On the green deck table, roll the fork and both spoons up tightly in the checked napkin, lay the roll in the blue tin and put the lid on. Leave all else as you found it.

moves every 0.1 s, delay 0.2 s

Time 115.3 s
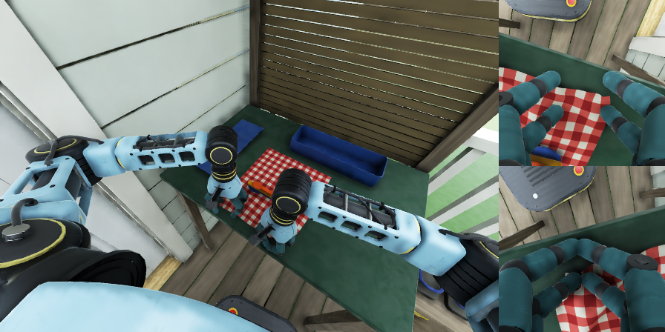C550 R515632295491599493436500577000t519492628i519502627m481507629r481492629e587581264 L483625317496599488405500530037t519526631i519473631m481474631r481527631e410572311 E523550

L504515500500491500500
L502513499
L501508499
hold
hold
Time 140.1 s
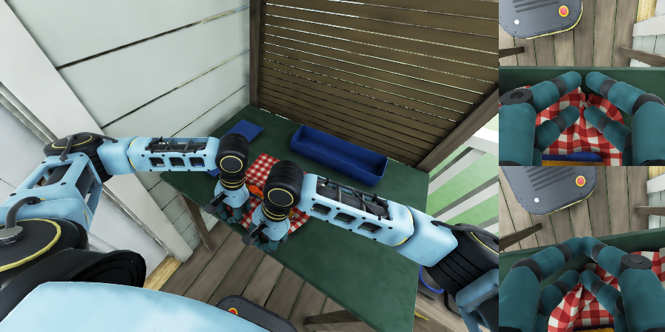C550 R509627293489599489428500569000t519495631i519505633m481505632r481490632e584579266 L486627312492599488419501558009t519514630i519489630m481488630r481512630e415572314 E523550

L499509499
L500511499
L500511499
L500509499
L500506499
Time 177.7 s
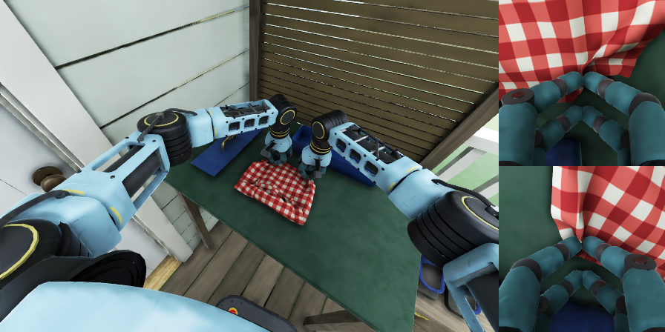C550 R551631353502599511402500518000t519493633i519508633m481505632r481496632e575568274 L525631369507599509422500562000t518508630i519493630m481494629r481506629e457566323 E523550

R500487495500507500500t500525486i500466478m500469480r500531479 L497485495500498500500
R499486495500509500500t500519490i500474486m500477487r500523487 L497488496
R499487495500509500500t500516493i500479490m500482491r500519491
R499491496500507500500r500519490
R500494497
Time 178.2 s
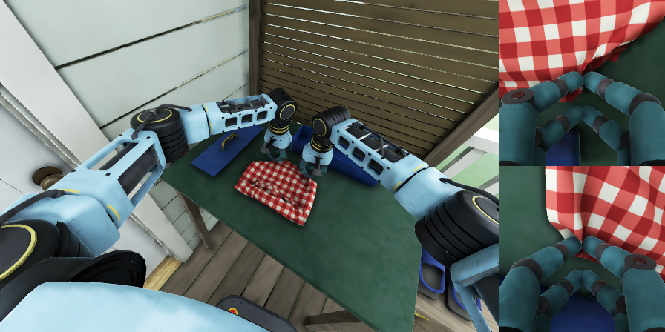C550 R551627352503599512403500526000t519493633i519508633m481505632r481495632e577567273 L524626368507599510421500561000t518508630i519493630m481494629r481506629e454564324 E523550

hold
hold
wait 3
R499497496500501500500 L499496496
R497493493500503500500 L497492493
R494486487500506500500 L493485488500499500500
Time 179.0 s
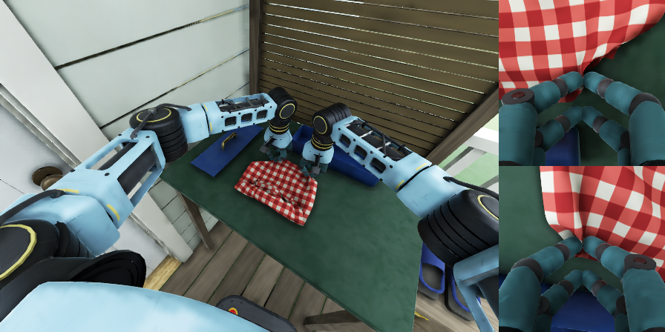C550 R551625351504599511405500530000t518493633i519508633m481506632r481495633e577566273 L524625368507599509420500561000t518508630i519493630m481494629r481506629e454564324 E523550

R491480482500509500500 L489479484e483490503
R487475477500512500500 L486475479500498500500e478487503
R485473473500514500500t500518491i500476487m500478488r500522488 L484474476t500489495i500516492m500513493r500487493
R482473469500514500500t500520490i500473485m500475486r500525485 L482473472500498500500t500487494i500519490m500516491r500484491
R480474466500514500500t500522488i500470482m500473483r500528482 L480474469500497500500t500485493i500521488m500519489r500481489
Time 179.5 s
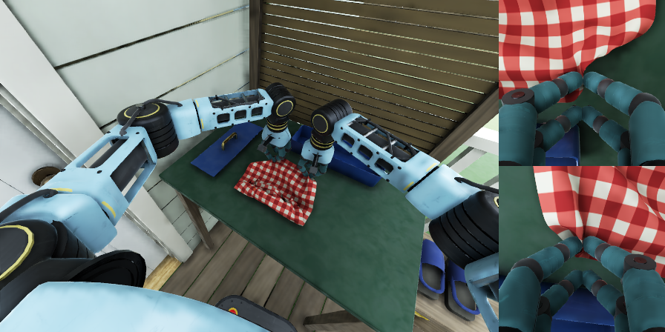C550 R548620346505599511408500538000t518493633i519508633m481506632r481495633e581565272 L521620363507599510420500560000t518508630i519493630m481494629r481506629e448561324 E523550

R478477463500512500500t500524487i500467480m500470481r500530480 L477477466t500484491i500524486m500521487r500479487
R476481461501510499500t500525485i500465477m500468478r500533477e509496496 L476481464500498499500t500482490i500527484m500524485r500476485
R475487459502506499500t500526484i500464475m500467477r500534476 L475486462501499499500t500481489i500528482m500525484r500475484
R474492459502503498500 L474492462502499498500
R474500459503501498500 L475499462503499498500
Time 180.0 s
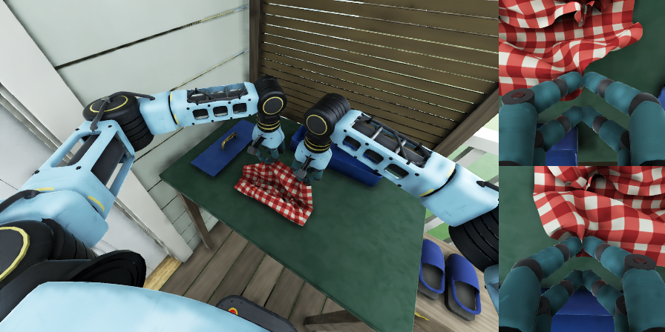C550 R540610334507599511416500554000t518493633i519508633m481505632r481496633e587563270 L513610352507599511418500557000t518508630i519493630m481495629r481505629e436558324 E523550

R474506460503501497500 L475506463503500498500
R476513463504500497500 L477512465504500498500
R478517466504500497500 L479516467504500497500
R481521470504500497500t500521489i500471483m500474484r500527484 L482520471504500497500
R484522474504500498500t500515492i500479489m500482490r500518490 L485521475504500497500t500483491i500525485m500521487r500478487
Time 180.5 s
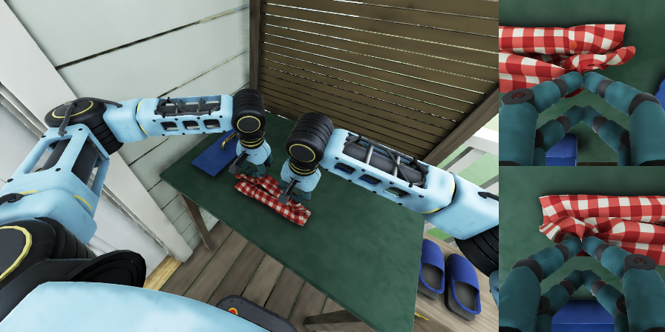C550 R530610319511598516418500557000t518493633i519508633m481505632r481496632e588565269 L504610338511598516417500556000t518508630i519493630m481495629r481505629e422558321 E523550

R487522479503500498500 L488522479503500498500t500489495i500516492m500513493r500487493
R490522483503500498500r500519490 L490522482503500498500t500492496i500512494m500509495r500491495
R492521486503500498500 L492520486502500498500
R494519488 L493518489502500498500e491503494
R495515491502500499500 L495514492
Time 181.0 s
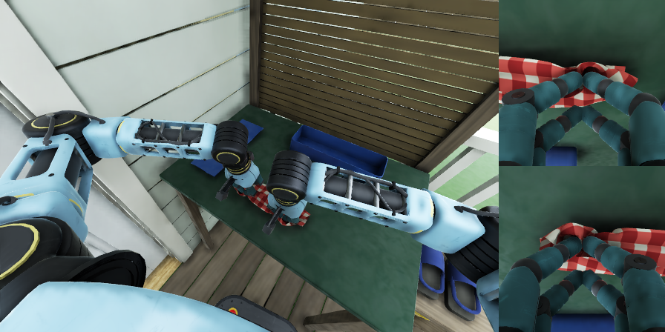C550 R524619309515597521418500557000t518493633i519508633m481506632r481495633e586570269 L498618329514597522417500556000t518508630i519493630m481495629r481506629e413562316 E523550

R497511494 L497510494
L499506495501500500500
hold
L500501498
hold
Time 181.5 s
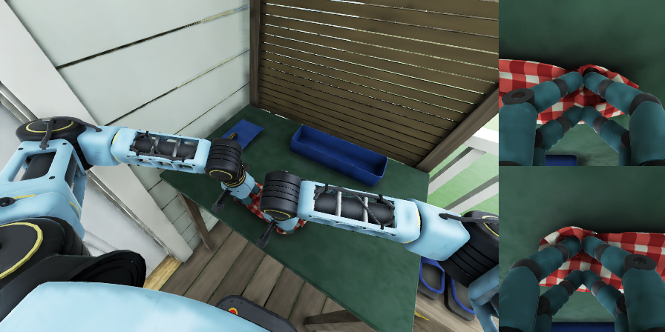C550 R522625306516596524418500557000t518493633i519508633m481506632r481495633e585573269 L496624326516596523417500556000t518509630i519493630m481495629r481506629e411563314 E523550

hold
hold
hold
hold
L501499500
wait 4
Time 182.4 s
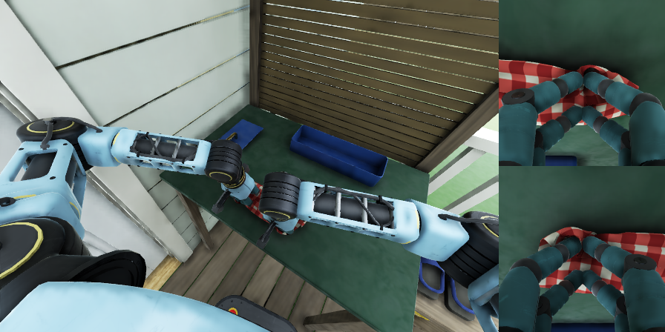C550 R522625306516596524418500557000t518493633i519508633m481506632r481495633e585573269 L496624326516596524417500556000t518509630i519493630m481495629r481506629e411563314 E523550

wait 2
R500500498 L500500497
R499501497 L499501496
R498502495499500501500 L498503494499500501500
R497504494498500501500 L496505493498500501500
R497505493497500502500 L496506492497500502500
R497505493497500502500 L495506492
R497504494 L496505493498500502500
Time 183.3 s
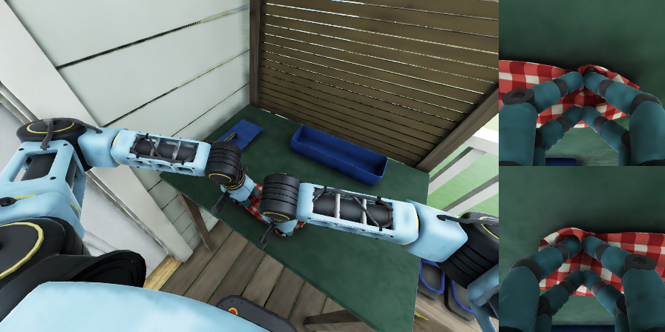C550 R521626305516596523418500557000t518493633i519508633m481506632r481495633e585574268 L495625325515596523417500556000t518509630i519493630m481495629r481506629e411563314 E523550

Rt500515493i500480490m500482491r500518490 L497504494t500492497r500490496
R499501497499500501500t500508495i500488493m500490494r500510494 Lt500497498i500505497m500503498r500497498
Rt500494498i500504497m500506498r500493498 Lt500507500i500493500m500491501r500509501
Rt500485498i500515498m500517498r500482498 Lt500515501i500484501m500483502r500517502
Rt500483499i500517499m500517499r500482499 Lt500516501i500482502m500483502r500517502
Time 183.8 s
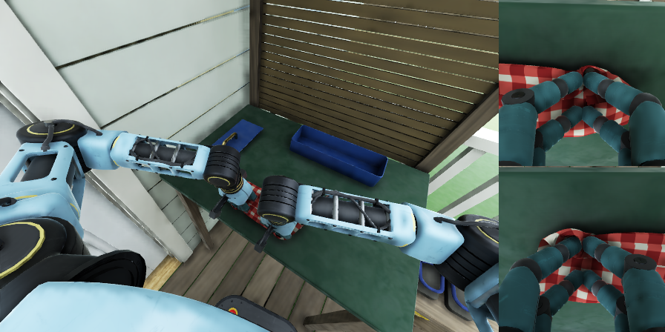C550 R520627304514597520418500557000t518493633i519508633m481506632r481495633e585575268 L493628323514597520417500556000t518509630i519493630m481494629r481506629e410564314 E523550

Rm500514500 Lt500510501i500487501
Rt500495500i500507500
Rr500497500 Li500498500
hold
hold
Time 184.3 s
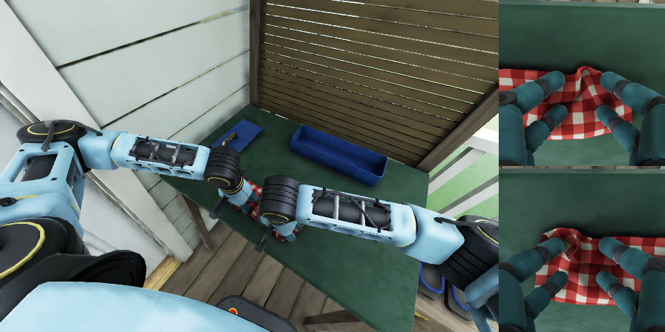C550 R520628303514597520418500557032t518476631i519524631m481523631r481477631e585575268 L493628323513597520417500556031t518524631i519477631m481477631r481523631e410564314 E523550

R500497499 L500496499
R500492499 L500491499
R501484498e502490503 L501484499
R504478496t500498500i500502500m500502500r500498500 L502479499499498500500t500506500i500494500m500494500r500506500
R512473489498500501500 L505478500497491499500t500518500i500482500m500482500r500518500
R521472481496500503500r500498500 L508480500495483498500t500524500i500476500m500475500r500524500
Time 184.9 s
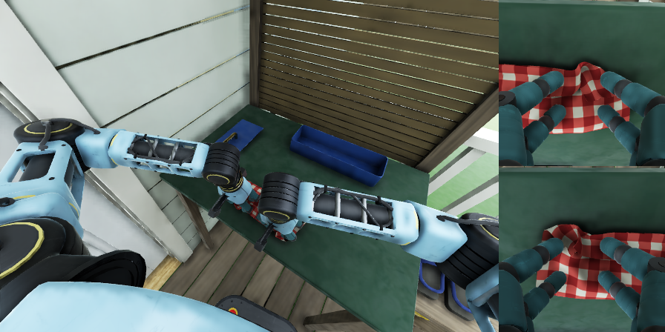C550 R520625303513597520418500557032t518476631i519524631m481524631r481476631e585574268 L493625323513597520417500556032t518524631i519476631m481476631r481524631e410563314 E523550

R531473472494500504500e537481483 L513484501493474498500i500480500
R540475465493500505500e545480474 L516489501492467497500
R545480460491500505500e550483465 L518492501492463497500
R546484458490500506500 L518494501492461498500
R546489457490500506500 L518495501492461498500
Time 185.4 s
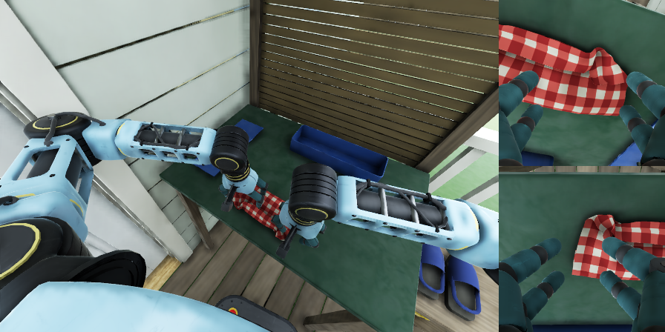C550 R530614294509599514417499556036t518474631i519526631m481526631r481474631e595568264 L497618323511598516405506529079t518548631i519453631m481452631r481547631e414562316 E523550

R543493459491500505500 L519496501492460499500r500501500
R536497466492500504500 L518497501492460499500e525502509
R527499474494500503500 L518498501492460499500
R516500484 L518498502493460500500
L518499502494460501500
